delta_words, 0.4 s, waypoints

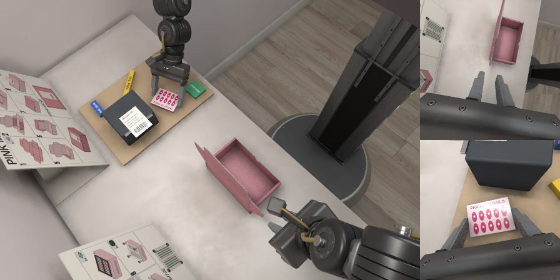R -199 834 519, -24 82 -52, -91 0 42, 83. L 95 637 93, -27 91 32, 75 0 66, 23. Base. Camera 864, -7 91 40, 100 7 0

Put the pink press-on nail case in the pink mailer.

R right 11 up 48 near 8 tipaway 0 close 3 L right 0 B500500500
